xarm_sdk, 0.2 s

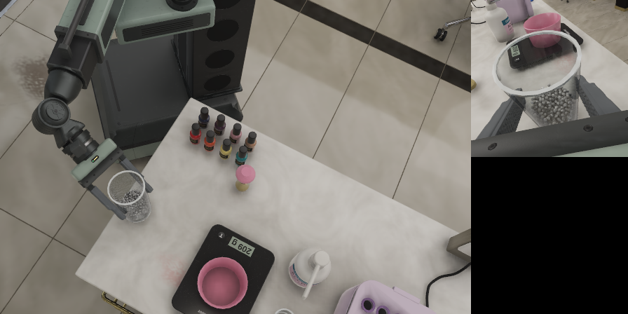R 210 701 885, -48 75 -46, 84 54 0, 74. Camera 178 1053 1926, -20 -35 -92, -95 30 9
arm.set_servo_cartesian([210.2, 701.4, 884.8, 179.9, -62.8, 122.5])
arm.set_gripper_position(575)

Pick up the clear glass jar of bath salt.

arm.set_servo_cartesian([204.1, 707.6, 888.3, 186.1, -63.9, 116.7])
arm.set_gripper_position(521)
